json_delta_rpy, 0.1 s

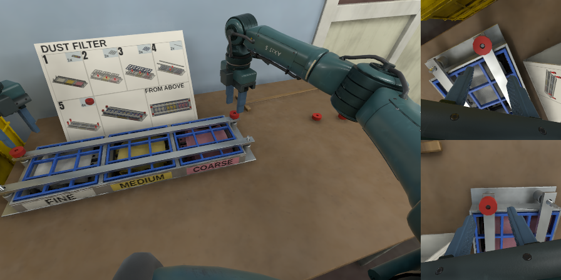R 599 -254 108, -1 0 -100, -98 -19 1, 49. L 611 311 118, 0 0 -100, 76 -65 0, 51. Base. Head -17 43. Camera 108 -24 457, 70 -22 -68, -29 -96 0

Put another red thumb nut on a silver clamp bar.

{"right": {"position": {"x": -1.2, "y": 1.1, "z": 1.2}, "rotation": {"roll": 0.0, "pitch": -0.1, "yaw": 8.1}}, "left": {"position": {"x": -0.8, "y": -8.3, "z": 1.1}, "rotation": {"roll": 0.0, "pitch": 0.0, "yaw": 1.6}}}
